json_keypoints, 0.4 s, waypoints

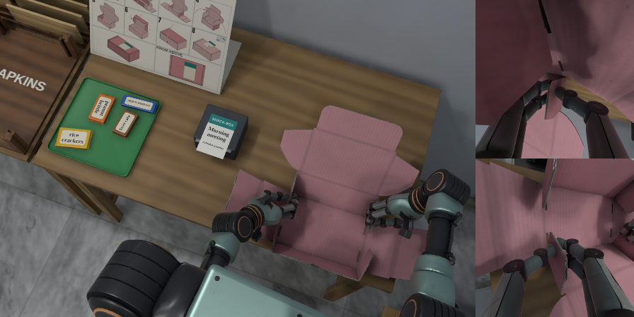R 475 -104 59, -26 37 -89, -10 91 41, 0, tips 0 -7 144, 12 7 147, -12 6 146. L 443 121 51, 68 -36 -64, 22 93 -29, 1, tips 0 9 144, 12 -10 147, -12 -10 147. Base. Camera 59 91 1279, 33 15 -93, 41 -91 0
{"right": {"points": [506.5, -148.4, 166.0, 476.1, -112.8, 55.1, 474.0, -94.7, 63.3], "thumb": [0.0, -6.9, 144.2], "index": [11.5, 7.4, 146.9], "middle": [-11.5, 6.5, 145.6]}, "left": {"points": [361.8, 163.7, 127.3, 445.7, 130.5, 47.4, 441.0, 110.5, 53.7], "thumb": [0.0, 8.6, 144.0], "index": [11.5, -10.3, 146.9], "middle": [-11.5, -9.7, 147.2]}, "base": [0.0, 0.0, 0.000]}

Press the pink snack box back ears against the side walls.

{"right": {"points": [493.8, -148.7, 162.6, 471.7, -111.6, 50.1, 468.8, -93.3, 58.6], "thumb": [0.0, 21.0, 126.4], "index": [11.5, -18.1, 132.7], "middle": [-11.5, -14.5, 133.7]}, "left": {"points": [361.7, 164.1, 126.7, 446.6, 137.0, 44.5, 439.0, 104.3, 54.9], "thumb": [0.0, 17.2, 144.8], "index": [11.5, -15.5, 146.1], "middle": [-11.5, -15.9, 146.4]}, "base": [-0.2, 0.1, 0.000]}
